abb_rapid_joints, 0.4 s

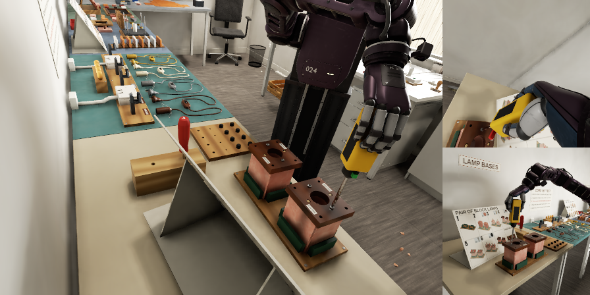R joints 115 -1 -107 64 92 -61 48, 591 128 304, 1 -3 -100, 94 34 0, 36, tips 12 15 105, 18 64 106, 4 64 106, -11 64 101, -23 60 92. Torso joints 631. Base. Camera 1044 30 519, -77 -29 -57, -41 90 10
MoveAbsJ [114.9,-1.4,-106.8,64.1,91.7,-60.9,48.3], vmax, fine, tool0;
g_MoveTo 36.3;
Set_thumb [12.2,15.0,104.7];
Set_index [17.8,63.7,105.6];
Set_middle [3.5,64.0,105.6];
Set_ring [-10.6,64.0,101.2];
Set_little [-23.5,59.6,91.7];
Set_torso [631.3];
Set_base [0.0,0.0,0.0];

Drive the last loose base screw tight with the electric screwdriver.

MoveAbsJ [114.4,-1.5,-106.9,64.0,91.6,-60.7,48.3], vmax, fine, tool0;
g_MoveTo 21.2;
Set_thumb [13.1,44.9,94.6];
Set_index [17.6,48.8,102.6];
Set_middle [3.8,55.3,102.9];
Set_ring [-10.6,59.1,100.2];
Set_little [-23.4,59.5,91.6];
Set_base [0.0,-0.1,0.0];
